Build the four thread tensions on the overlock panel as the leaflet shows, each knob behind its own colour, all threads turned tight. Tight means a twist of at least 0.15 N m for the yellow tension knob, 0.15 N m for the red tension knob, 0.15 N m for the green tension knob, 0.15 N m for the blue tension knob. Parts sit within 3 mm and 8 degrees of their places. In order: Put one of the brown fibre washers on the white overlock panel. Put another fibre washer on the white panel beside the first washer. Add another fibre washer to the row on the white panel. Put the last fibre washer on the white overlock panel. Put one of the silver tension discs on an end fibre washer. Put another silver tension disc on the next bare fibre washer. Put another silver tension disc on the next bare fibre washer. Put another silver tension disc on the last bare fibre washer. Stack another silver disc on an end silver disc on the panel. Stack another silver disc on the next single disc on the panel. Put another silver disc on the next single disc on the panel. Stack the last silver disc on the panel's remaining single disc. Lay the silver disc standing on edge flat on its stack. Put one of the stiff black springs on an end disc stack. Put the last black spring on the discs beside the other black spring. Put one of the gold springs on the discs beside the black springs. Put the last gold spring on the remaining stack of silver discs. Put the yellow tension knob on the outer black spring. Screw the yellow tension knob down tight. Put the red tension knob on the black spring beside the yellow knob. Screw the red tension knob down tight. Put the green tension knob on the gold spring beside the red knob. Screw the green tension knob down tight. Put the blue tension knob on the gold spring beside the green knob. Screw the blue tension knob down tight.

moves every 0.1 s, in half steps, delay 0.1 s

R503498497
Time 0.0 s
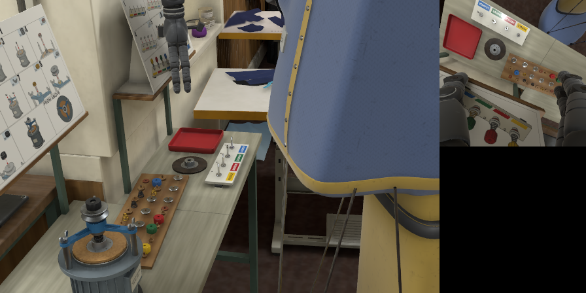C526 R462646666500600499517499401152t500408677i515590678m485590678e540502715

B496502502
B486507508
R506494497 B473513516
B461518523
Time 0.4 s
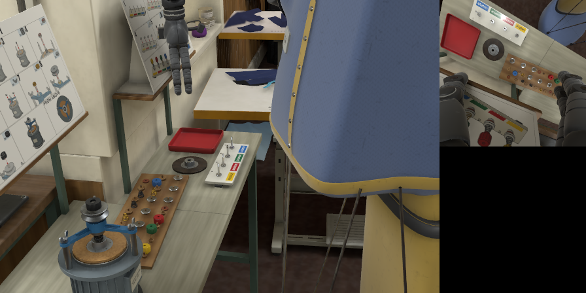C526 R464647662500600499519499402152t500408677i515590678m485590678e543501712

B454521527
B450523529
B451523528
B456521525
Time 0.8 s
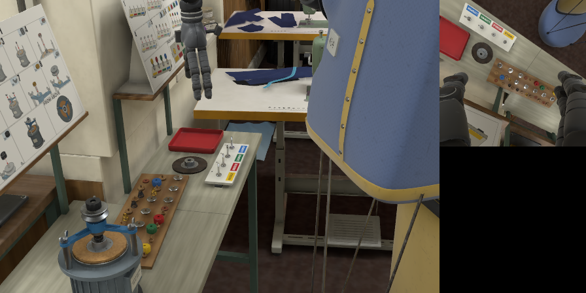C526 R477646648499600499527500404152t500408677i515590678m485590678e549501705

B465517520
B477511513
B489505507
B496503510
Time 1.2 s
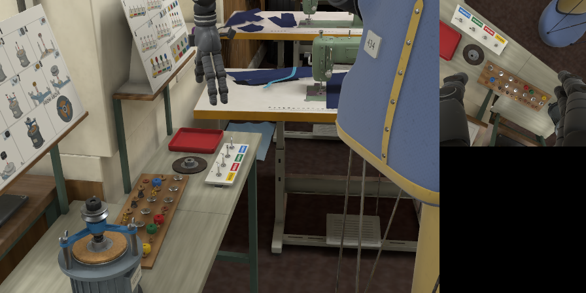C526 R485646640499600499532500405152t500408677i515590678m485590678e554502700

B496504523
B494507539
B492509553
B490510561
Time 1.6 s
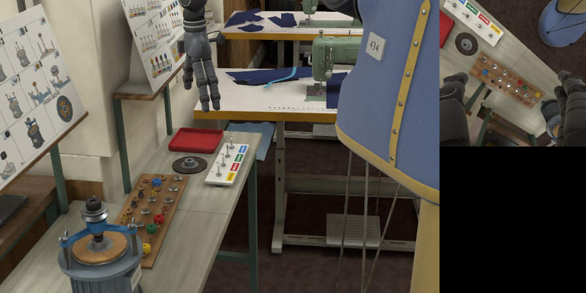C526 R477647627500600499540499408152t500408677i515590678m485590678e545502694

B489511564
B489510563
B491509557
B493508546
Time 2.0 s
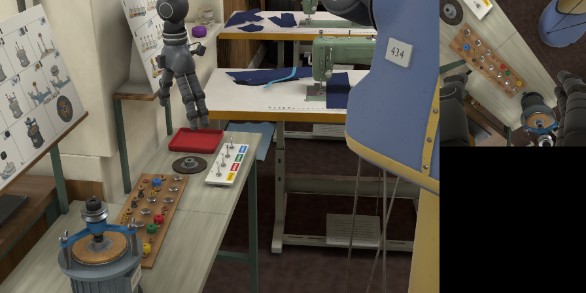C526 R467646596500600499557500418152t500408677i515590678m485590678e520502676

B495505530
B498502514
hold
hold
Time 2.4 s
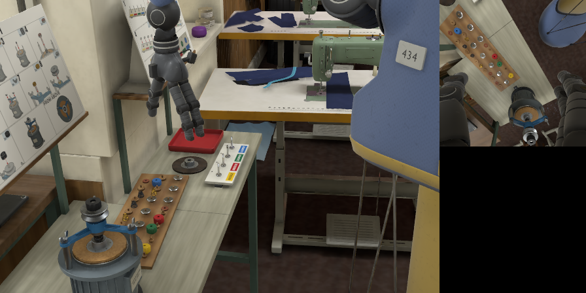C526 R464646584500600499563500423152t500408677i515590678m485590678e509502665

hold
hold
hold
R504504499e501508501
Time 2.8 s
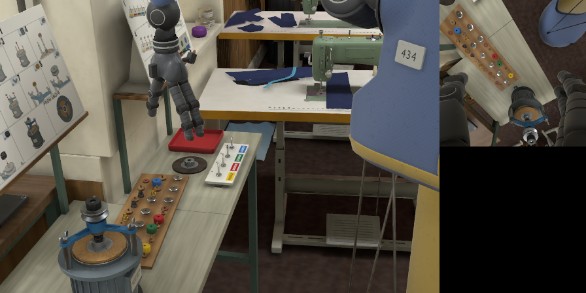C526 R464646584500600499563499422152t500408677i515590678m485590678e509502665

R503518500e501522501
R503532500e501536501
R503544500e499546501
R503550500e496550501
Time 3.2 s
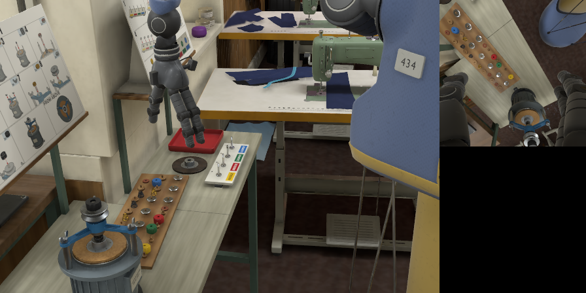C526 R464652584500600499563499422152t500408677i515590678m485590678e509506665

R503544500e499546501
R503534497e501540501
R503532497e503538500
R504538499e501542501
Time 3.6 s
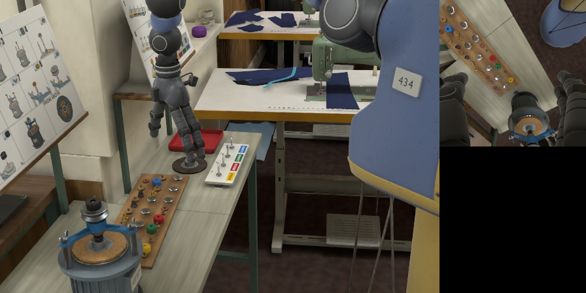C526 R464662584500600499563499422152t500408677i515590678m485590678e508516665

R504538499e501542501
R503536500e501542501
R503532500e504538501
R503524500e508532500
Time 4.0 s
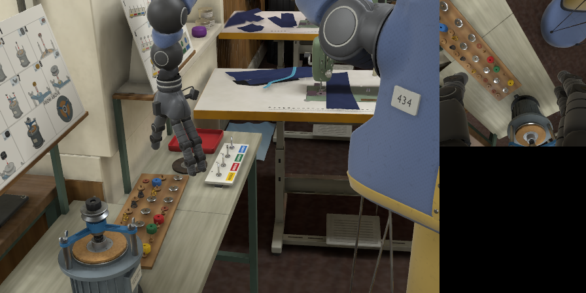C526 R464671585500600499563499422152t500408677i515590678m485590678e508525665

R503510497e507520502
Re503506500
R503496500
hold
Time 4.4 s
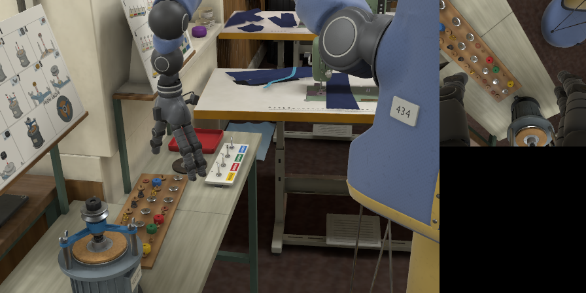C526 R464673584500600499563499422152t500408677i515590678m485590678e509529665

hold
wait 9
R500504506499504501500t500503500i500497500m500497500
R497510514499508504500t500512500i500489500m500489500
R494510517497510506500i500488500m500488500
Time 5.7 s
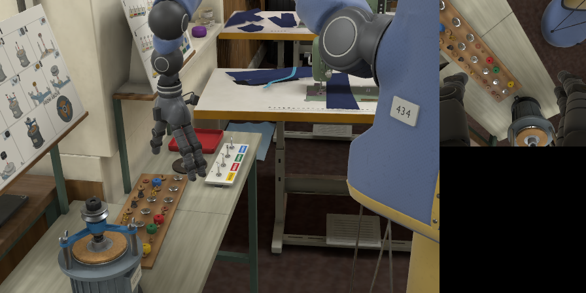C526 R464674585500600499562499422152t500409677i515589678m485589678e509529665

R496508518496512504500t500510499i500489499m500489499
R496510515496512507500t500508499i500490499m500490499
R496510515496514507500t500507500i500489500m500489500
R496510515496516507500t500506500i500488500m500488500
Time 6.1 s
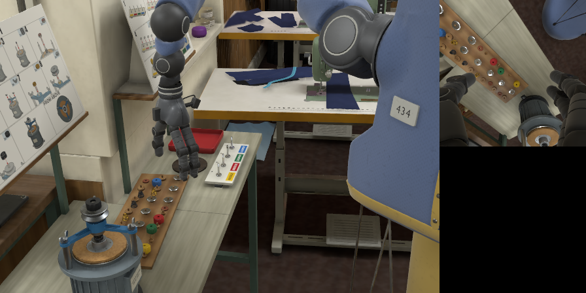C526 R462678589495600496554499416125t500425676i515572678m485572678e515529668

R496510515497516508500t500506500i500488500m500488500
R497510514497516508500t500507500i500488500m500488500
R496508515497516508500t500508500i500488500m500488500
R497510517496516510500t500509500i500488500m500488500
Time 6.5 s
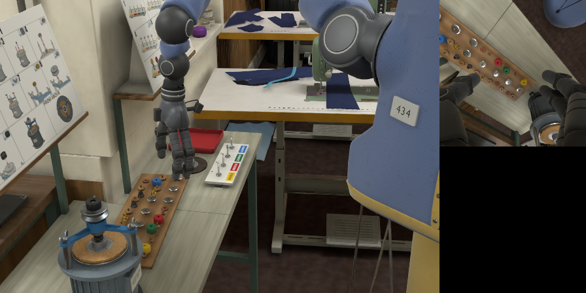C526 R460680592490599495544500410106t500431677i515559678m485559678e517528669

R496510515496518510500t500509500i500488496m500488496
R496510515496518510500t500509500i500488490m500488490
R496510515497518508500t500509500i500487484m500487484
R496510515498518510500t500509500i500488486m500488486
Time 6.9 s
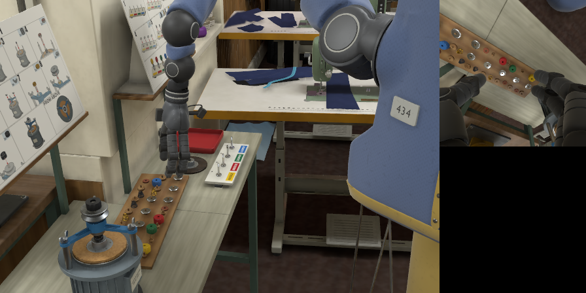C526 R458683596482598494532499405079t500442677i515543674m485543674e521529671

R496510515497520511500t500511494i500489492m500489492
R496510515497518511500t500512489i500490497m500490497
R496510515498518510500t500512485i500488499m500488499
R496510515500518508500t500513488i500495500m500495500
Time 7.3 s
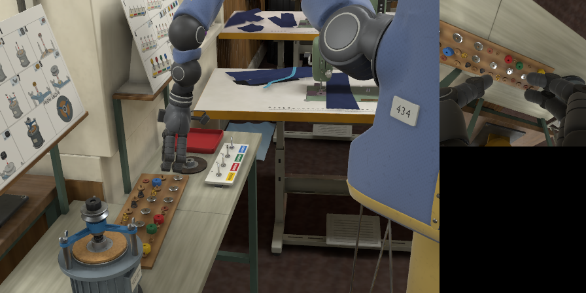C526 R457686601474596495516499401047t500458669i515527660m485527660e524530673

R494510514500518511500t500510492i500495500m500495500
R494510514500516511500t500507497i500497500m500497500
R496510513500516508500t500505499
R494510514500516508500t500505500
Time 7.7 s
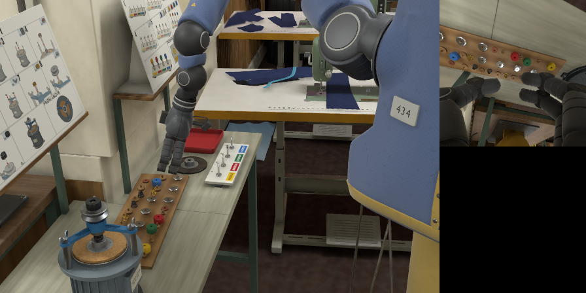C526 R455689604467594498505500400029t500470658i515521660m485521660e524531674

R496510515500516508500t500507500
R496510513501514507500
R496510513501512507500t500501500
R494512514501510507500t500502499i500497499m500497499
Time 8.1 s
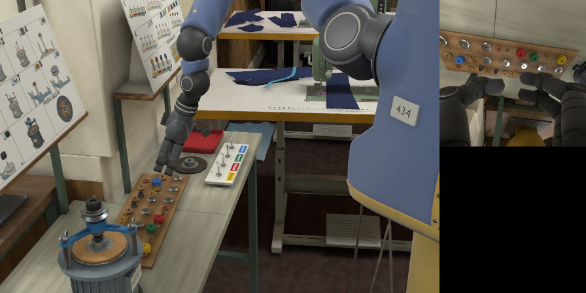C526 R453692607462592502493500400021t500477659i515520660m485520660e523533674

R494510517503510506500t500502500i500499500m500499500
R496510515501508504500t500503499i500498499m500498499
R496508513500504503500t500501501i500501501m500501501
R496504507
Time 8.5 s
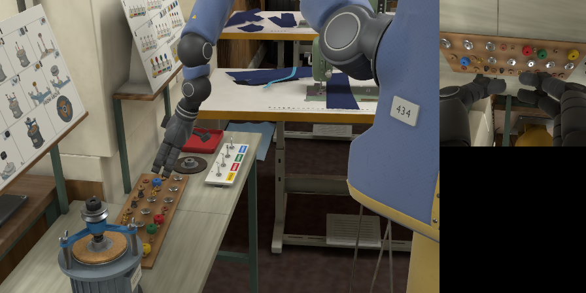C526 R451695612458591506485500401017t500479658i515518659m485518659e521535675

hold
Ri500501500m500501500
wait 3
R503496497
R504494496
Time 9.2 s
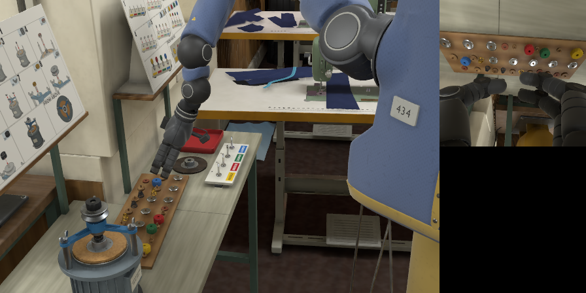C526 R451696612458591506485500401019t500479659i515520660m485520660e521536675

hold
hold
hold
R483510480499516496500t500501500i500499500m500499500
R465524459497534489500
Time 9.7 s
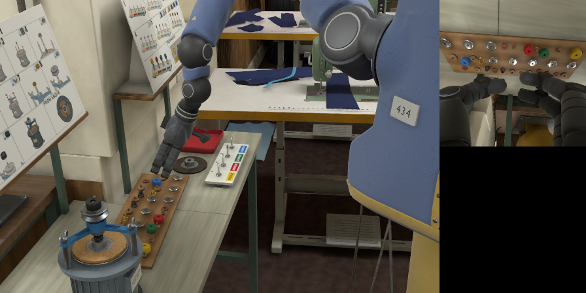C526 R451695612458591506485500401019t500479659i515520660m485520660e521535675

R455534448496546484500e386596480
R451534447495556483500e393614482
R453532448492562480500
R458532451489566480500
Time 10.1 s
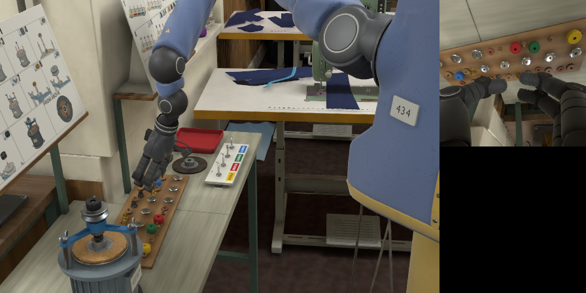C526 R441703601474596514449499414017t500480659i515519660m485519660e495559670

R460530453486570483500
R461530454483568486500
R460530456480568488500
R460530456480568491500
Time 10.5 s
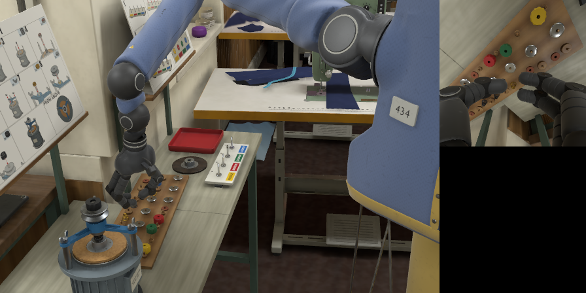C526 R432711591494599510412499452017t500480659i515519660m485519660e484578666

R460532456477568494500
R457534453477568497500
R457532453479558501500
R461530454482548504500
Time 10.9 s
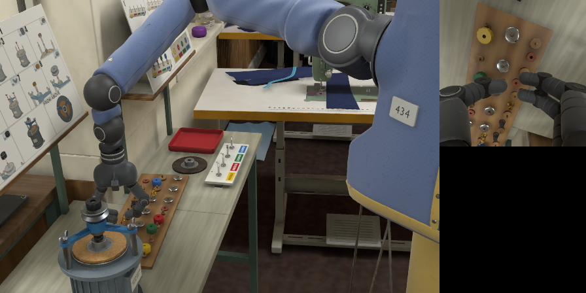C526 R422719580501600495400501502017t500480659i515519660m485519660e480586663

R469524463487534504500
R478516474493518504500
R490508484
hold
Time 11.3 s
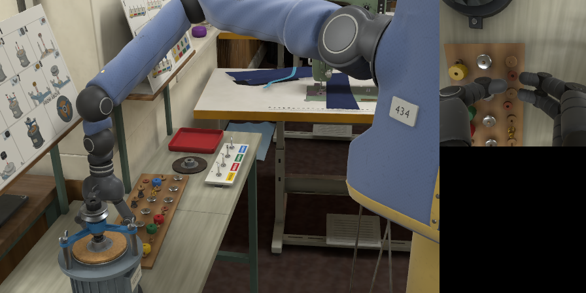C526 R415724573497599487403500523017t500480659i515519660m485519660e478591662

R503496500499500501500
R501496501
hold
R504506501
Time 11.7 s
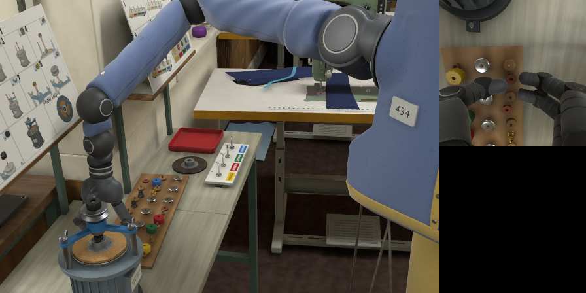C526 R415724573497599486403500524017t500480659i515519660m485519660e478591662

R507516502
R507522502
R506522500
R503516500
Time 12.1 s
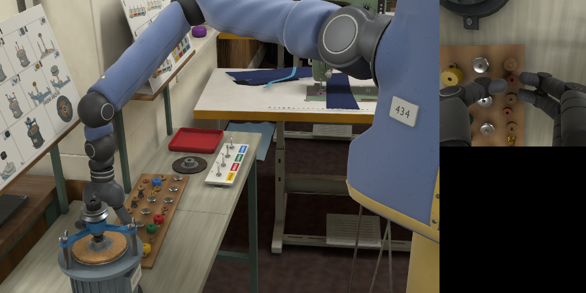C526 R416728573497599486403500523017t500480659i515519660m485519660e478592662

R503512500
R504508499
R504504499
hold
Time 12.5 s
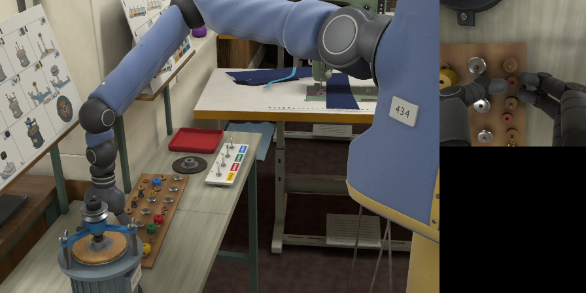C526 R416732573497599486403500523017t500480659i515519660m485519660e477594661

Rt500502499i500498500m500499500
Rt500505499i500495500m500495500
Rt500505500i500495500
Rt500504500i500495500m500495500
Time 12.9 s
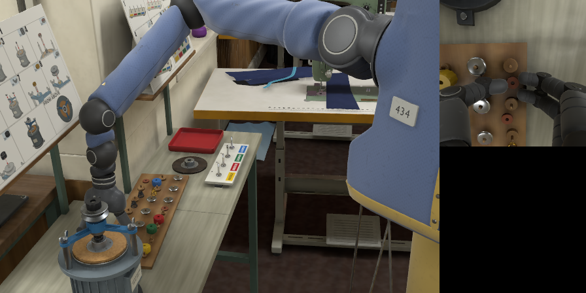C526 R416732573497599486403500523013t500482658i515517660m485518660e477594661

Rt500500501i500498500m500495500
Rt500500499i500499499m500499500
Rt500502498i500498498m500499499
hold
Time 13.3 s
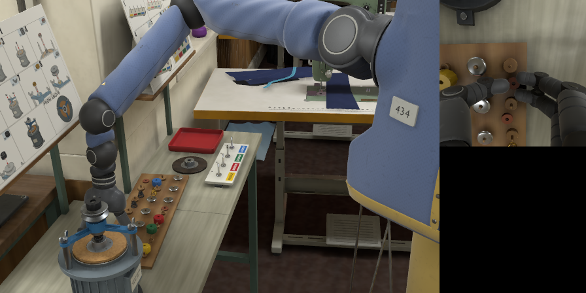C526 R416732573497599486403500523009t500483659i515514661m485514660e477594661

Rt500504498i500497499m500498499
hold
hold
R503494500
